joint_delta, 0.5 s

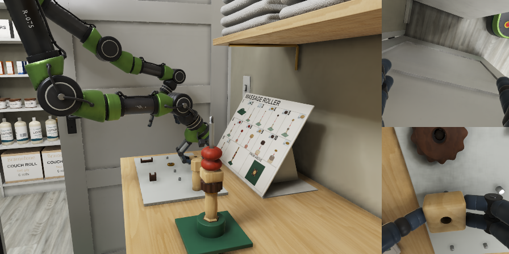R joints -2 7 81 -1 -46 -161, 587 -175 41, 4 20 -98, -98 22 0, 37, tips 0 -27 129, 12 27 130, -12 27 130. L joints 2 47 28 -1 -116 -2, 637 241 107, 0 0 -100, -100 0 0, 126, tips 0 75 145, 12 -74 147, -12 -74 147. Torso joints 816. Base. Camera 141 -995 378, 45 87 -22, 89 -46 -1

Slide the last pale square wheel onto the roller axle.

R569446746399294648485t500505498i500496499m500497499 L500500499500501500500 B500500500
